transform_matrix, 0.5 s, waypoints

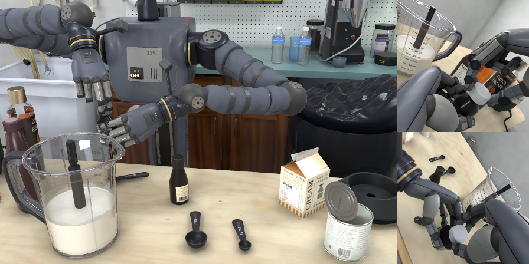R 537 35 179, -2 -1 -100, 81 58 -2, 22, tips 15 30 124, 25 69 126, 6 66 124, -10 40 61, -21 40 55. L 542 40 133, -8 -94 -34, -100 8 0, 27, tips 13 -20 124, 21 -62 126, 3 -63 126, -12 -62 121, -28 -57 109. Camera 1344 435 498, -89 -19 -41, -20 98 -2
right matrix: -0.580 0.814 -0.016 0.537 0.814 0.580 -0.009 0.035 0.002 -0.018 -1.000 0.179; gripper: 0.022; thumb: 0.015 0.030 0.124; index: 0.025 0.069 0.126; middle: 0.006 0.066 0.124; ring: -0.010 0.040 0.061; little: -0.021 0.040 0.055
left matrix: -0.029 -0.997 -0.077 0.542 -0.334 0.082 -0.939 0.040 0.942 -0.001 -0.335 0.133; gripper: 0.027; thumb: 0.013 -0.020 0.124; index: 0.021 -0.062 0.126; middle: 0.003 -0.063 0.126; ring: -0.012 -0.062 0.121; little: -0.028 -0.057 0.109

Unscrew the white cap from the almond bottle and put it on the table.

right matrix: -0.764 0.645 -0.020 0.538 0.645 0.764 -0.010 0.034 0.009 -0.021 -1.000 0.181; gripper: 0.009; thumb: 0.015 0.033 0.124; index: 0.024 0.067 0.125; middle: 0.006 0.065 0.124; ring: -0.010 0.041 0.059; little: -0.021 0.041 0.053
left matrix: -0.109 -0.953 -0.282 0.544 -0.311 0.302 -0.901 0.040 0.944 -0.011 -0.329 0.134; gripper: 0.013; thumb: 0.016 -0.065 0.105; index: 0.020 -0.035 0.113; middle: 0.005 -0.048 0.120; ring: -0.012 -0.057 0.119; little: -0.027 -0.057 0.109
